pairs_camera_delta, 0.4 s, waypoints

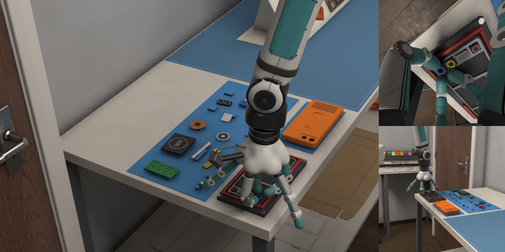R 141 147 1285, -1 84 54, 57 -44 70, 20, tips 0 -18 133, 105 -34 136, 10 14 133, -11 15 132, -108 -35 133. Base. Camera 874, -6 -82 -57

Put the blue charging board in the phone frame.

position x=+0 y=-10 z=-7 grip=+1 thumb thumb_x=+0 thumb_y=+0 thumb_z=+0 index index_x=+6 index_y=-2 index_z=-5 middle middle_x=+0 middle_y=+0 middle_z=+0 ring ring_x=+1 ring_y=+0 ring_z=+0 little little_x=-3 little_y=-1 little_z=-3
